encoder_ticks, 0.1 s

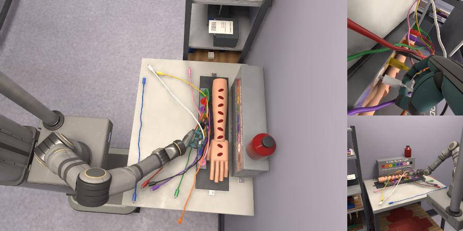R joints 36 55 43 115 137 38 95, 588 120 895, 92 -3 -38, 7 99 9, 0, tips 13 31 90, 17 46 92, 6 38 53. Torso joints 552. Base. Camera 482 -152 1901, -3 35 -94, 100 7 -1
2463,2670,2536,3353,3609,2486,3129,0,13,31,90,17,46,92,6,38,53,552,0,0,2048

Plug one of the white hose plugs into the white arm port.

2461,2686,2527,3346,3600,2489,3127,0,18,55,72,21,23,72,6,37,53,552,0,0,2048
